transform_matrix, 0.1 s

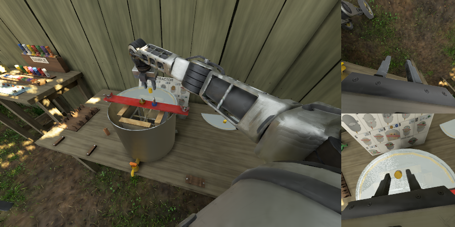R 658 -199 340, 20 -18 -96, -68 -74 0, 42. L 425 422 200, -1 0 -100, 59 81 0, 40. Base. Head -28 44. Camera 113 -39 671, 64 -34 -69, -47 -88 0
right matrix: 0.711 -0.675 0.196 0.658 -0.652 -0.737 -0.175 -0.199 0.263 -0.003 -0.965 0.340; gripper: 0.042
left matrix: -0.810 0.586 -0.005 0.425 0.586 0.810 0.001 0.422 0.005 -0.002 -1.000 0.200; gripper: 0.040
base: 0.000 0.000 0.000
head: -0.490 0.767

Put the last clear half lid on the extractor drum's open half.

right matrix: 0.696 -0.688 0.203 0.648 -0.660 -0.726 -0.194 -0.222 0.281 0.001 -0.960 0.362
